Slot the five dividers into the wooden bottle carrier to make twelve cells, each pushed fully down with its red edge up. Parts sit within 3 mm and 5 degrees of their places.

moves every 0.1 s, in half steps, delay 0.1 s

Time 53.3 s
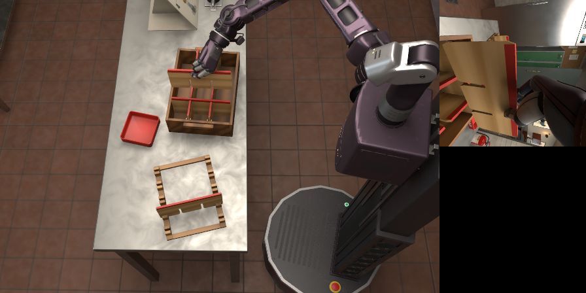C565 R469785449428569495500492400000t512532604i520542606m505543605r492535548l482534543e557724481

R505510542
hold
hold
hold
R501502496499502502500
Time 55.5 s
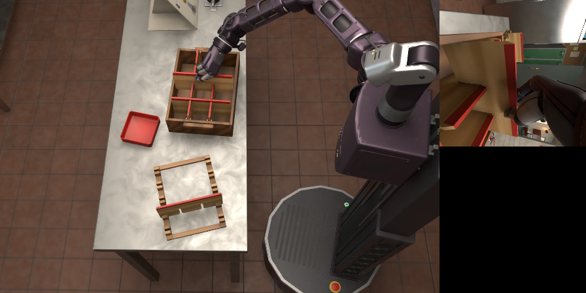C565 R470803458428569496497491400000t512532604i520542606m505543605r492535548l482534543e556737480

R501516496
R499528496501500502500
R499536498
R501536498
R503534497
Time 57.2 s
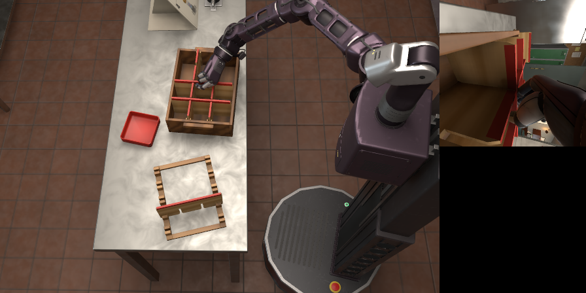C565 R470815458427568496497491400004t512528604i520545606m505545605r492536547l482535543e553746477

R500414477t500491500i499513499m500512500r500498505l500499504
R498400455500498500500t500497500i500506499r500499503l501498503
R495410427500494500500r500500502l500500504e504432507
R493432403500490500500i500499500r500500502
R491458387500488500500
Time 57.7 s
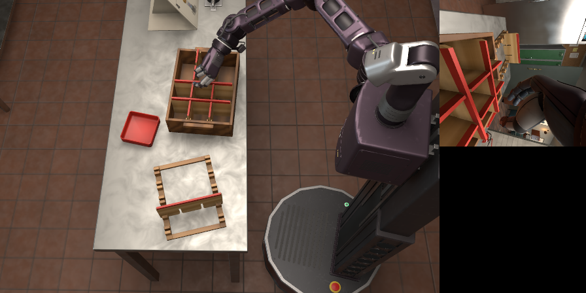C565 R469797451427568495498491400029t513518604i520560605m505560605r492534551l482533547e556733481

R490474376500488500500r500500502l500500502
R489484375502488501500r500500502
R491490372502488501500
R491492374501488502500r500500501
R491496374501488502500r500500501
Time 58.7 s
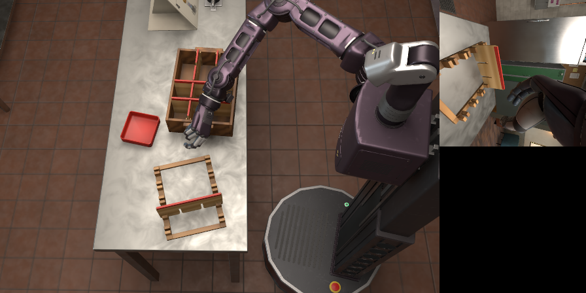C565 R464790393428567482518493402028t513519604i520560605m505560605r492533555l482533550e531727463

R492514376502488499500
R492518378500488500500
R492520384501490502500
R493518405501494502500
R496512429
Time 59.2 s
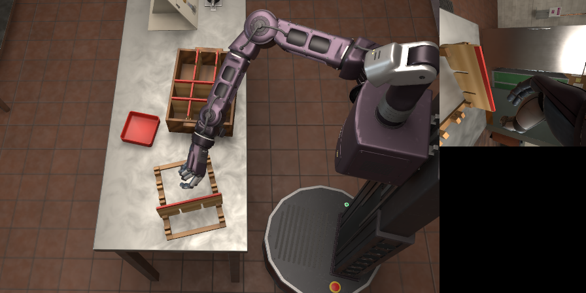C565 R462794366430568477527494404028t513519604i520560605m505560605r492533555l482533550e518731443

R500508461500498500500
R502502485
hold
hold
hold
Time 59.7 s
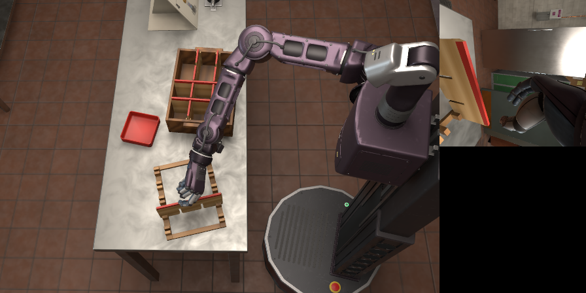C565 R461796354430567475529494404028t513519604i520560605m505560605r492533555l482533550e515733435

hold
R503518497t500505500i500495500m501495500
R503536497
R503554497t500505500i500495500m500495500
R501560498t500504500i500495500m500495500
R503560497t500504500i500495500m500495500
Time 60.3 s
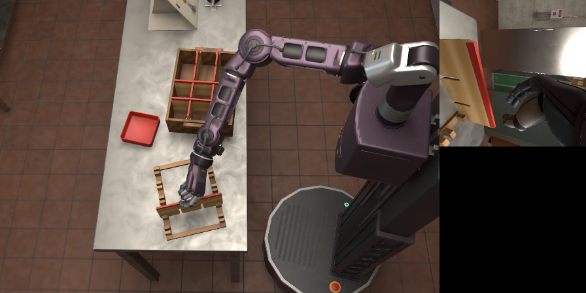C565 R461802354430567475529494404019t513523604i520555605m506555605r492533555l482533550e515738434

R503550497t500504500i500495500m500495500
R503536497t500504500i500495500m500495500
R502526499t500504500i500495500m500495500
R502516499t500504500i500495500m500495500
R501510498t500505500i500494500m500495500
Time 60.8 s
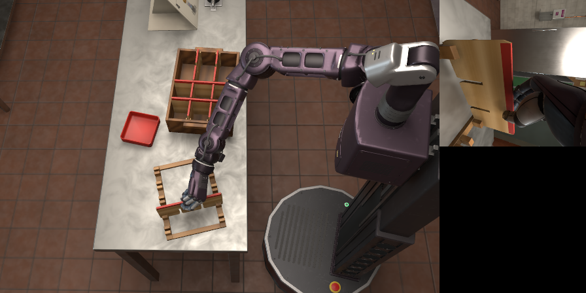C565 R461813354430567475529494404006t513529605i520548606m505548605r492533555l482533550e517748433

Rt500501500i500497500m500499500
Rt502515494i498493496m499494496r500500499l501500499
Rt504529485i496486492m499487492r500500498l501500498
Rt506538476i495482489m498483489r500500497
Rt506535477l501500498
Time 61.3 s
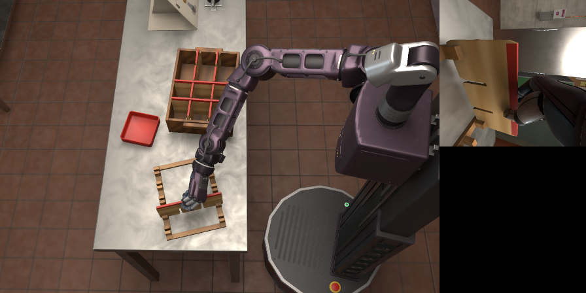C565 R461814354430567475529494404000t513531604i520544606m505545605r492533555l482533550e517750432

Rt506535478i493481490m501482489r500500498l500500498
Ri494480489r500500498l500500498
R502486499r500500498l500500498
R502466499
R504438499r500500498l500500498
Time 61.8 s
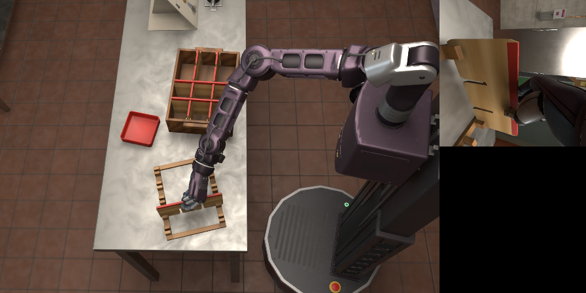C565 R461814354430567475529494404000t513533604i521545605m505545605r492533551l482533546e517749433

R506410500500502500500
R514392505
R523384515r500501499l500501499
R533400537
R540426566
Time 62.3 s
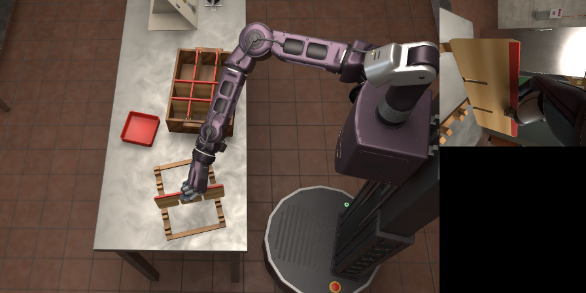C565 R463796355430567476528494404000t513533604i521545605m505544605r492533549l482533544e515730438

R537458594500502500500r499501499l500501499
R527480611500506500500
R515494618500508500500
R509500620500510500500
R503500619500510500500t505534478r500501499
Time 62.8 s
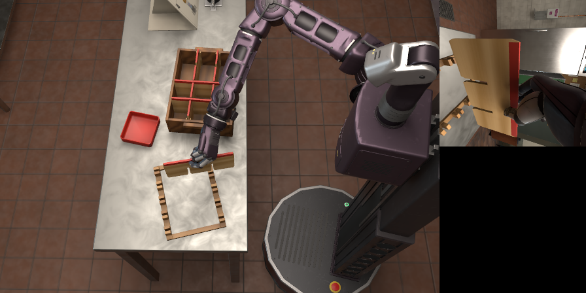C565 R470783374429567477526494403000t513533604i521545605m505544605r491535548l482535543e526720456

R501500620500510500500
R499502620500510500500
R499502620499512498500
R499502620499512498500
R498502618500510500500
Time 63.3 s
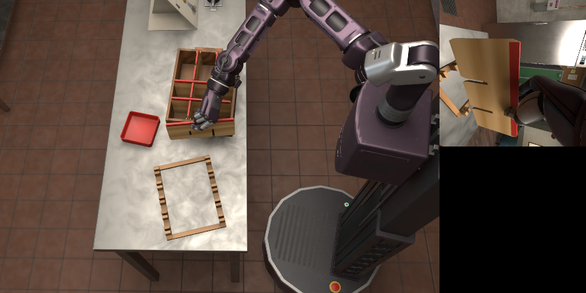C565 R471783407427567483517493402000t513534604i521545605m505544605r491536547l482535543e542720472

R498502618500510500500
R498502618500512500500
R501500620502512499500t505534479i494479488m499482488r500501500
R502500617502510499500
R502502617500510500500
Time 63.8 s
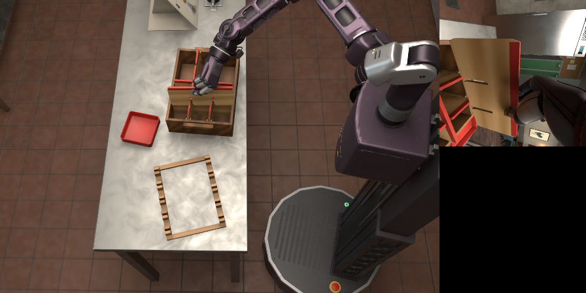C565 R470784436426567490508493401000t513534604i520545605m505544605r491536547l482535543e554722480

R503504619500512500500
R506506616500512500500
R507506612500510500500
R507510597
R505512575
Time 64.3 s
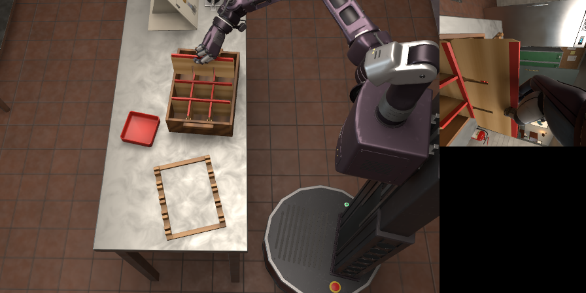C565 R471785462426567495500493400000t513533604i520545605m505544605r492536547l482535543e560726482

R504510545
R503504518
hold
hold
R501498498
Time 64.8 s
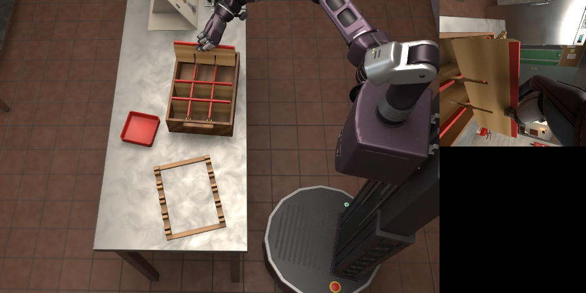C565 R471787476426567496499492400000t513534604i520545605m505544605r492536547l482535543e559729482

R501500498502500499500
R499504498504496499500
R499510496506494500500
R499518496506494500500
R501522496
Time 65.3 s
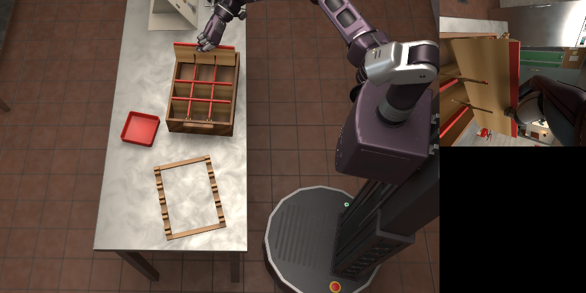C565 R471788476426567496501495400000t513534604i520545605m505544605r492536547l482535543e558730481

R501528498
R501532498
R501536498
R501538498t504533479
R501536498
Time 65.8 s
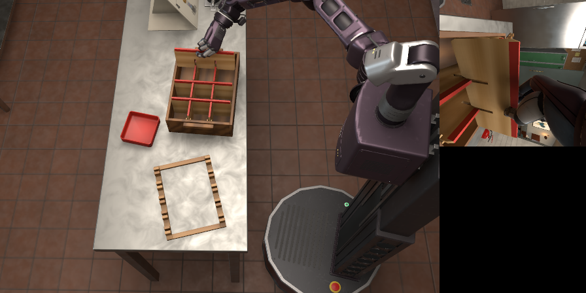C565 R471796476426567496502496400000t513533604i520545605m505544605r492536547l482535543e555734480

R501534498
R503528497
R503522495
R501512498
hold
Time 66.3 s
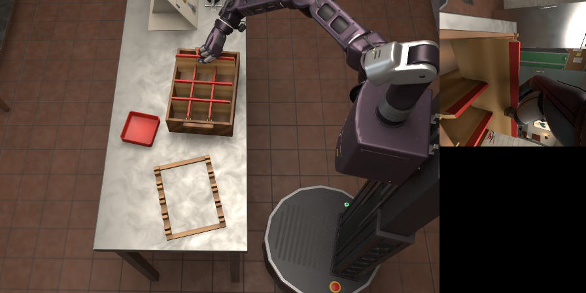C565 R471804476426567496502496400000t513533604i520545605m505544605r492536547l482535543e553739478

R501500498
hold
hold
R501508498
R501518498498502501500
R501530498
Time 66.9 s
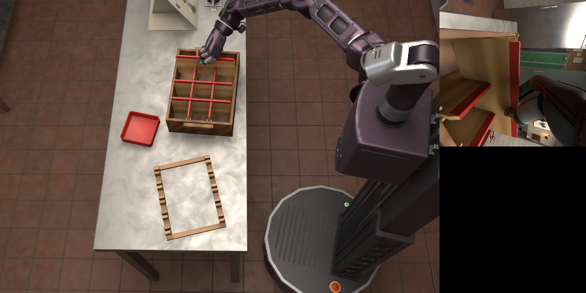C565 R471805476426567496502496400000t513533604i520545605m505544605r492536547l482535543e553740478

R503536497
R501536498
R501532498
R501526496t504533480i495478487
R503518497
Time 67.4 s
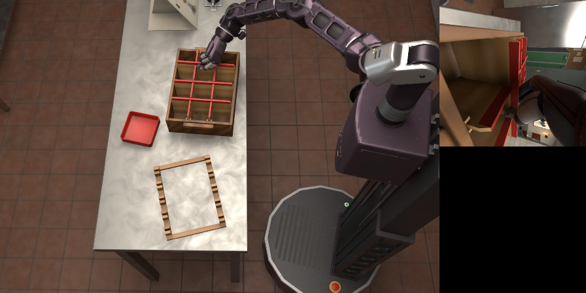C565 R471813476426567496501495400000t513533604i520545605m505544605r492536547l482535543e550747475

R501510498
hold
R501500498
hold
hold
Rt502518492i498488495m500490495
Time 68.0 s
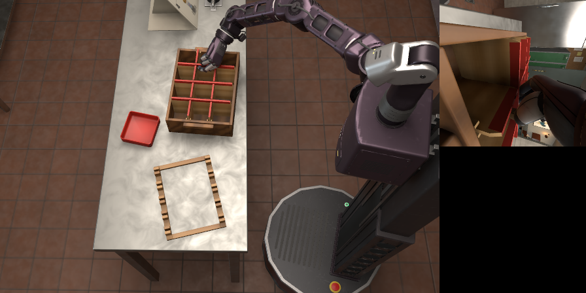C565 R471815476426567496501495400000t512533604i519545605m505544605r492536547l482535543e549749474

R501498498t499500500i500499500m500499500
Rt500498500i500502500m500502500
R501494498t500497500i499504500m498504500
R501476498t500491500i500510500m500511500r500500501l500500501
R503454497t500477499i499523499m499522499r500500503l500499503
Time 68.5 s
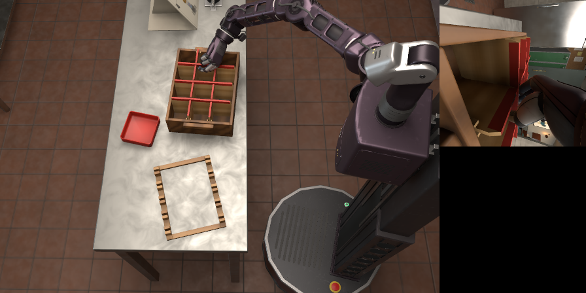C565 R471815476426567496501495400004t512530604i520547605m506547605r492536547l482535543e550749474

R512426497t500480500i500520500m500521500r500499504
R520406497r500498506l501499504
R530396496l500500503
R538398496m500501500
R548408495r500500502l500500501
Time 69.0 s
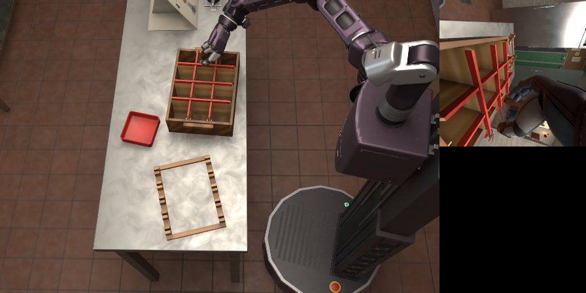C565 R475796476426567496501496400048t512509604i519569605m505570605r492534554l482534548e559736481

R555420496l500500501
R551442497
R538462496
R522482496l501499501
R508492498
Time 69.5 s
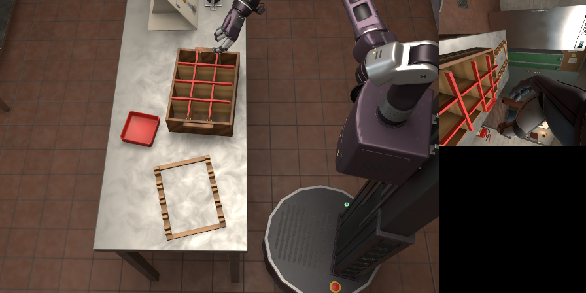C565 R485781475426567496501496400049t512508604i519569605m505570605r492534555l481534549e575726486

hold
hold
hold
hold
hold
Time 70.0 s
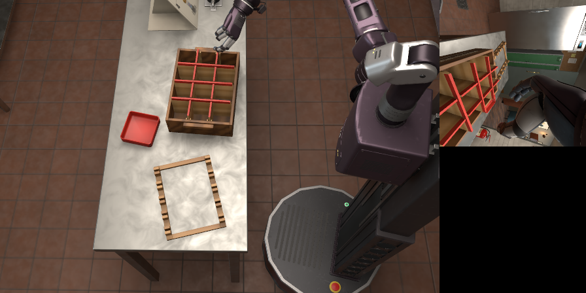C565 R486780476426567496501495400049t512508604i519569605m505570605r492534555l482533550e576726487

hold
hold
hold
hold
hold
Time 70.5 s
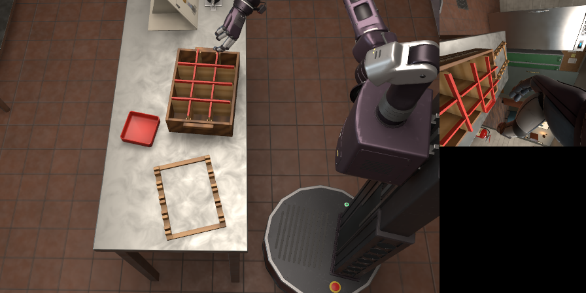C565 R486780476426567496501495400049t512508604i519569605m505570605r492534555l482533550e576726487

done
